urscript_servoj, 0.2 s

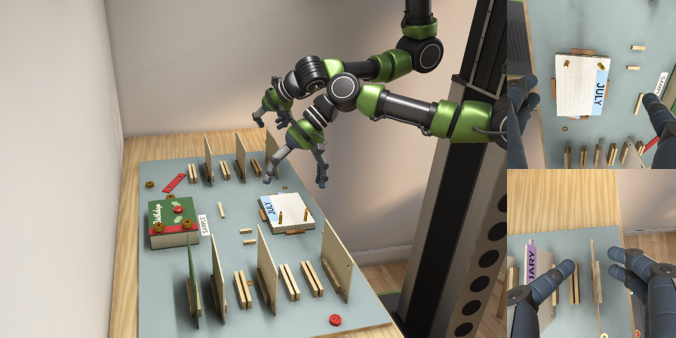R joints -8 -22 112 141 55 7, 391 -314 978, 0 -56 -83, -100 0 0, 37, tips 0 -28 145, 12 26 147, -12 27 146. L joints -41 -11 106 144 60 49, 419 18 970, 16 1 -99, 99 0 16, 120, tips 0 69 145, 12 -68 147, -12 -68 146. Torso joints 817. Base. Camera 726 867 1484, -21 -85 -48, -97 23 1
servoj([-0.1344, -0.3755, 1.9594, 2.4679, 0.9579, 0.1283]) # right
rq_move(180) # right
set_thumb([0.000, -0.028, 0.145]) # right
set_index([0.012, 0.026, 0.147]) # right
set_middle([-0.012, 0.027, 0.146]) # right
servoj([-0.7201, -0.1895, 1.8571, 2.5218, 1.0518, 0.8562]) # left
rq_move(13) # left
set_thumb([0.000, 0.069, 0.145]) # left
set_index([0.012, -0.068, 0.147]) # left
set_middle([-0.012, -0.068, 0.146]) # left
set_torso([0.817])
set_base([0.000, 0.000, 0.0000])

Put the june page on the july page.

servoj([-0.1273, -0.3776, 1.9567, 2.4600, 0.9487, 0.1254]) # right
rq_move(179) # right
set_index([0.012, 0.027, 0.147]) # right
set_middle([-0.012, 0.027, 0.147]) # right
servoj([-0.7179, -0.1895, 1.8575, 2.5262, 1.0513, 0.8522]) # left
set_middle([-0.012, -0.068, 0.147]) # left
set_base([0.000, 0.000, 0.0001])
